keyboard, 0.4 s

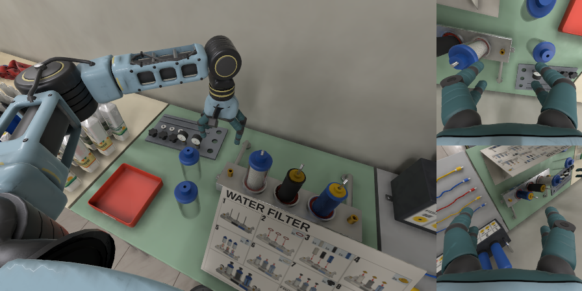R 530 253 31, -37 88 31, -59 -48 65, 112, tips 19 -66 131, 19 66 131, -19 66 131, -19 -66 131. L 10 420 402, 1 100 1, -96 1 26, 82, tips 18 49 131, 19 -49 131, -19 -49 131, -19 49 131. Base. Head 25 50. Camera 1507, 0 76 64, 100 0 0

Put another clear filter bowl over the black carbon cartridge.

L> a76 f39 w19 e13
